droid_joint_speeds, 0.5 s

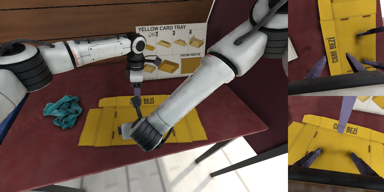R joints 108 -2 -128 121 -127 64 -52, 397 18 19, 53 9 -85, 17 -99 0, 128. L joints 89 7 -97 61 96 -86 -34, 530 30 55, -8 0 -100, -100 -4 8, 84. Torso joints 328. Base. Head 0 49. Camera 146 0 495, 66 0 -75, 0 -100 0

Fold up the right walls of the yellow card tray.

[-0.03, -0.01, -0.02, -0.02, -0.04, 0.00, 0.02, 0.00, 0.00, 0.15, -0.01, 0.45, -0.03, 0.03, 0.29, 0.35, 0.013, 0.000, 0.000, 0.000, 0.00, 0.00]
